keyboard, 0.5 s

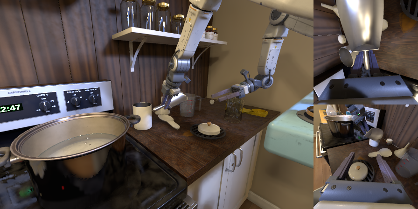R 309 168 726, -95 32 -6, -6 0 100, 70. L 36 204 718, -23 83 50, 54 54 -65, 16. Camera 355, 0 27 96, 100 1 0

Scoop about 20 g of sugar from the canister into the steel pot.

L> a32 r27 w32 i5 e13 j17 x16
